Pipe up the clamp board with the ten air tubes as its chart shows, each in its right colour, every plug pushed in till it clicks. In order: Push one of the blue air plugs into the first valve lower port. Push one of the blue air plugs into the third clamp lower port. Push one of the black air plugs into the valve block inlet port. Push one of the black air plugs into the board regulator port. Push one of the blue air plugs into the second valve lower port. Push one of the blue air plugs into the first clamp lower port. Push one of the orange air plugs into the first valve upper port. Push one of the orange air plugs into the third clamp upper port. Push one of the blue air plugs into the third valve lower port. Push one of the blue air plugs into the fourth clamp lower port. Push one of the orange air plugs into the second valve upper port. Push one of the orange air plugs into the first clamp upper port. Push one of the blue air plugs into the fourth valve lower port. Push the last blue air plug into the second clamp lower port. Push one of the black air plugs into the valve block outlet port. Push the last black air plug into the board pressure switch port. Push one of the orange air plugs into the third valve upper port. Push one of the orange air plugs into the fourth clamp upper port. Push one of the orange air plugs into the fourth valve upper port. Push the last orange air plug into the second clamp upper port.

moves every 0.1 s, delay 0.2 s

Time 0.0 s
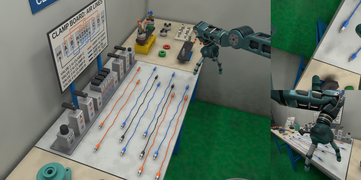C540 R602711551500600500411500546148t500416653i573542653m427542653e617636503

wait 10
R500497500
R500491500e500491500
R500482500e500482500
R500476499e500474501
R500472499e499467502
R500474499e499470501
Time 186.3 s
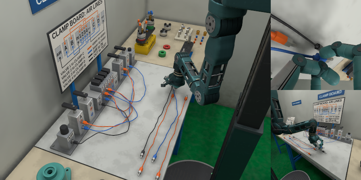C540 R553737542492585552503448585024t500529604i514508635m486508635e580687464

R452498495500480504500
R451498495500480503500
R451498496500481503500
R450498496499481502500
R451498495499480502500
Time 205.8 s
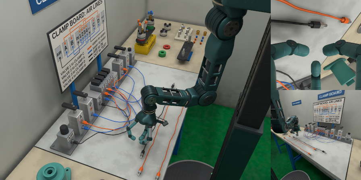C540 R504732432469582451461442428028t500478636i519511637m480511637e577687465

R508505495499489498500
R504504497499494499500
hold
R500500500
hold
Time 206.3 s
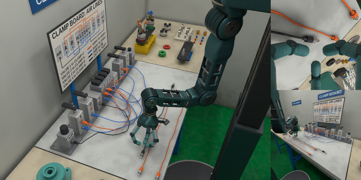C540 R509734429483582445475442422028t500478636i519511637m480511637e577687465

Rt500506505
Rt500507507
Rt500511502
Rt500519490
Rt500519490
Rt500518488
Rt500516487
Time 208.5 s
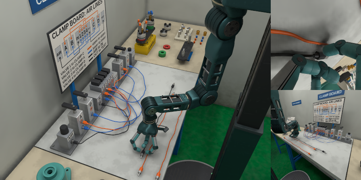C540 R509746429482582445474442422033t500530606i519511637m480511637e578687465

hold
Ri494496502m506496502
R500500500
Ri489494492m511494492
Ri489493492m507496502
Ri489494491m509495497
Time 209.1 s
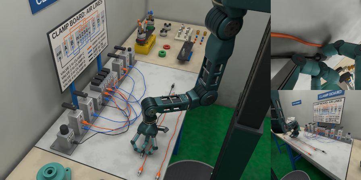C540 R509746429482582445475442422029t500530606i517510638m484509638e578687465

Rt500500499i489494491m511494491
hold
hold
Rm510494492
Rt500500501
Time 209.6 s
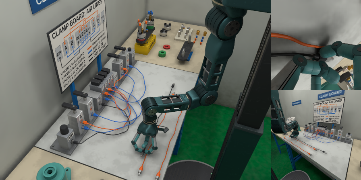C540 R509746429482582445475442422024t500530606i514508635m487507636e578687465

hold
hold
R499492503501502499500t500499497
R499485508502505498500
R497482516501511498500
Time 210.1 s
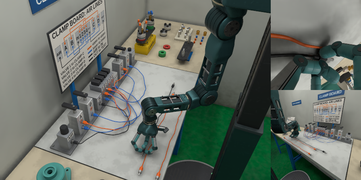C540 R509746429482582446474443422024t500530606i514508635m487507636e578687465

R495484525501516498500
R494487535501519498500
R493490541500519499500
R491492546500519500500
R490493550500519500500
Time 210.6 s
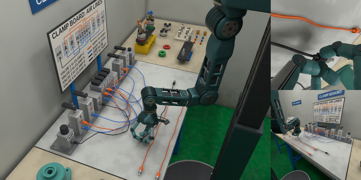C540 R506738442472584453453445430023t500529603i514508635m487507636e579687466

R489495553500519500500
R489496554499519501500
R489497554499519501500
R489498554499518501500
R489498554499517500500
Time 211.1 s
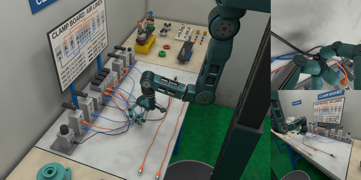C540 R501735469457583464433444452023t500528603i514508635m487507636e578687466

R488498555499518500500
R488498555499518500500
R488498554499518500500
R488498553498518499500
R488498553497519498500
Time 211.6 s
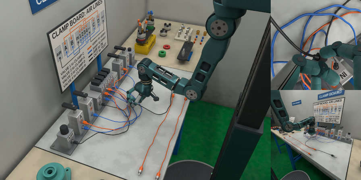C540 R494734499447581477422442477023t500529603i514508635m487507636e568686473

R489498551497519497500
R489498548497519496500
R490498544497519496500
R490499539497519495500
R491500532497519494500
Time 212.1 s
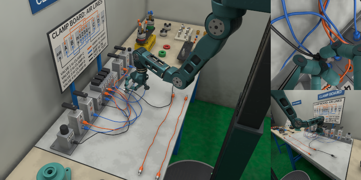C540 R488733526445583491417446509023t500528603i514508635m487507636e555681487

R491500526497518494500
R493502518498514494500
R494504512498510495500
R494507506499506496500
R495508503499502497500
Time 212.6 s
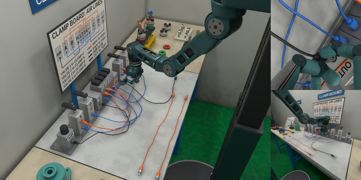C540 R484734541453588502418455537023t500529603i514508635m487507636e545672500

R497505501
hold
hold
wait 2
R499500501502498495500
R497499501503496491500
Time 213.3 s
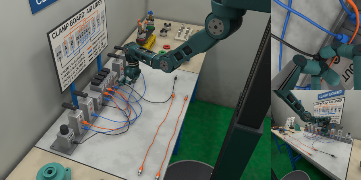C540 R482736542456590502418459540023t500529603i514508635m487507636e541669503

R494498502
R493500502
R493500503500500499500
R493499503
R492500504
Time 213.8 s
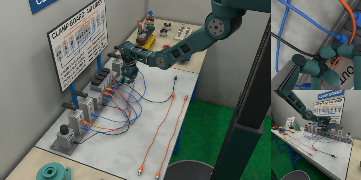C540 R481736543463593503414464536023t500529603i514508635m487507636e536664504

R491500504
R489499505
R488499505
R486498506
R486497506
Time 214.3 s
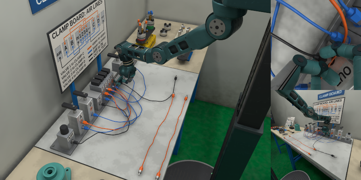C540 R478737544464593503413466536023t500529603i514508634m487507636e531659508

R487497505
R489497504t500500501
R494497503t500501502
R498497501
R501498499
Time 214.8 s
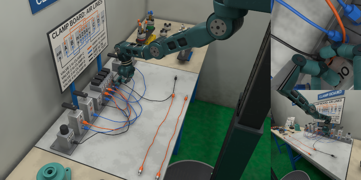C540 R477737545465593503413466536023t500529603i514508634m488507635e528654510

R503498498t500499498
hold
R502499499
hold
hold
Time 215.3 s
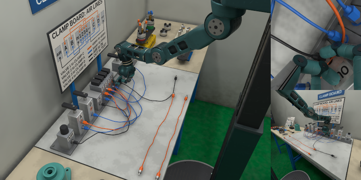C540 R477736544464593503414465536023t500529604i514508635m487507635e532660507

R501500499i493496496m506496496
R500500500i493496495
R500500500
hold
R501500499
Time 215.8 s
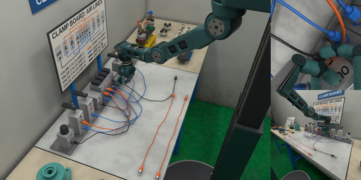C540 R477736544464593503414465536023t500528603i514508635m487507636e531659507

R502500499t500499500i496498497m504498497
R505501498
R507501497
R509502496
R509502496
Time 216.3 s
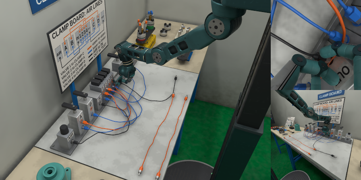C540 R478737544463593503414465536023t500527603i514508635m487507636e532660507

R507502497t500500499i498499498m503498498
Ri498499499
Rt500501499
hold
hold
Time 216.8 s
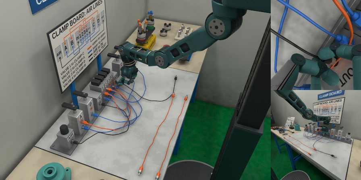C540 R481737543463593503414465536019t500527602i512507633m490506634e535663505

Rt500499501
Rt500500501
R498500501
R495500502
R492500503
R490499504t500501501
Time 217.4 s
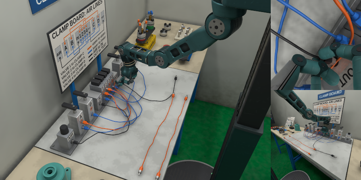C540 R480737543464593503414465536019t500528603i512507633m490506634e535663505

R487499505m499500501
R485499506t500501502
R484499506t500501502
hold
Rt500499498
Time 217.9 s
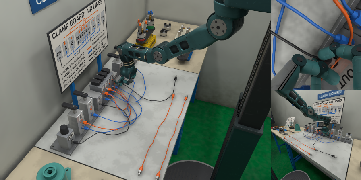C540 R480738543465593502413466536019t500529604i511507632m490506633e531659508

hold
hold
R491498504
R498497501
R501498500t500500501
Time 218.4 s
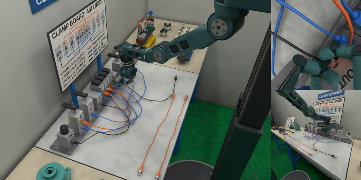C540 R480738543464593502413466537019t500529603i511507631m490506632e531659508

hold
R500499500t500501502
Rt500501502
Rt500497507i497498504m502499503
R500498500t500472525i501501503m497502503
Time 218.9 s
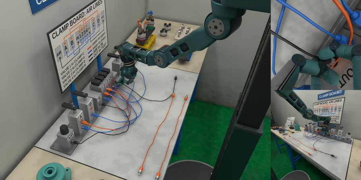C540 R480737543463593503414465536020t500529604i512507633m490506634e534663505

R501496500501500501500t500455529i506504503m491505503
R503491500504500504500t500455522i510506501m488507501
R507484500507500508500t500468510i510506501m489507501
R510479499510500511500t500480504i504502500m494504500
R510478499511500512500t500492501m500500499
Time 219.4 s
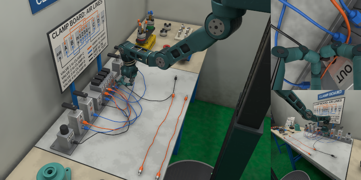C540 R480735543461592505414462535015t500491633i516509637m483510637e537666503

R507484498508500509500t500501500m503498499
R503493499t500505499
R500499500501500501500i499499500
Rt500502500
Rt500500504
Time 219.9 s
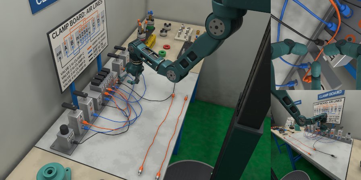C540 R484726543448583518422445529031t500476637i520512637m480512636e548676494

Rt500507507
Rt500509505
Rt500517495
Rt500519490
Rt500519489
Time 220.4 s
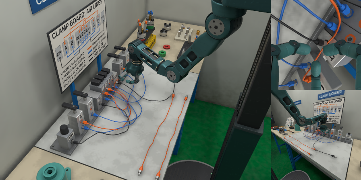C540 R484726543447583518422444528025t500482642i519511637m481511636e549676494

Rt500517488
Rt500516486
Rt500515485
Rt500513487
Rt500512488
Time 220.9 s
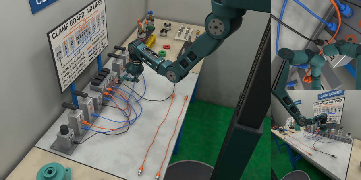C540 R484726543447583518422444528020t500510625i519511637m481511636e549676494

Rt500510489
hold
hold
R498502501498500499500t500501500
R495505501494501498500
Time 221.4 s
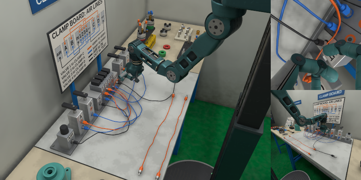C540 R484726543447583518422444528032t500528607i519511637m481511636e549676494

R490512502492502498500
R485520503492503497500
R487521503494502498500
R494515500t500500499
R499509499
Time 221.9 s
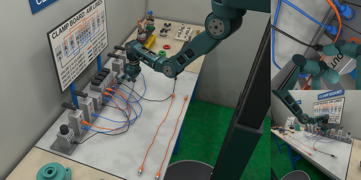C540 R480732544451586511421450536033t500529607i519511637m481511636e543672499

R500505499
hold
Rt500500501
hold
hold
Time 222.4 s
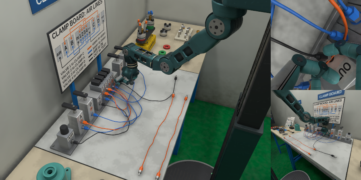C540 R478736544451587510421451537033t500529606i519511637m481511636e541669501

Ri496498501m504498501
Rt500500499i494496502m506496502
Ri490494494m510494495
Ri489494492m511494492
Ri489494491m511494491
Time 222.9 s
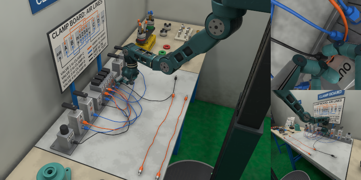C540 R478736544451587510421451537029t500529607i517510638m483510638e541670501

Rt500500501i489494491m511494491
hold
Rt500500498
Rt500499497
hold
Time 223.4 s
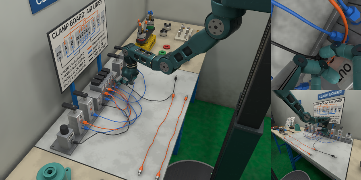C540 R478737544451587509421452537024t500529607i513508635m486508636e541669501

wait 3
R501499499
hold
hold
R500499500
R498499500
R494499501
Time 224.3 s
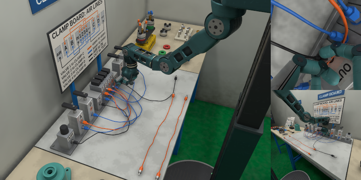C540 R478737544451587509421452537023t500528604i513508635m486508636e541669501

R491499503
R488498504
R486497505
hold
R488497505t500501501
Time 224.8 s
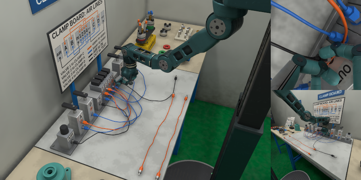C540 R477737544452587509420453538023t500528604i513508634m487508634e539668502

Rt500501502
R490497504t500501502
R494496502
R499496500
R502497499
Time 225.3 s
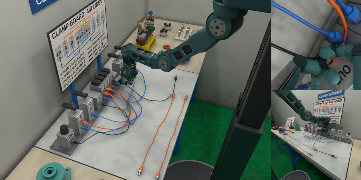C540 R477737544452587509421452538023t500529606i513508634m487507634e538667503

R503497498
hold
R502498499t500499499
R502498499
hold
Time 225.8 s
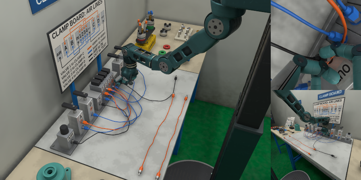C540 R477737544451587509421452537023t500530606i513508635m487507635e540669501

hold
Ri493496495m506496495
R501499499
Rt500499500
hold
R502499499
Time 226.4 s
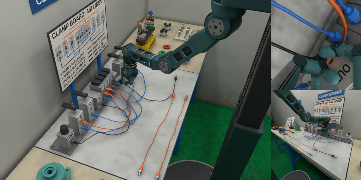C540 R477737544451587509421452537023t500529605i513508635m487507635e540669501

R503499499
R504499498
R506500498
R508500497
R509500497
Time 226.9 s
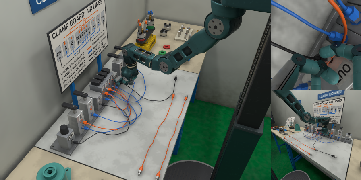C540 R477737544451587509421451537022t500528605i513508635m487508635e540669501

R507500498t500501499
R504500499
Rt500499500
Rt500499501
hold
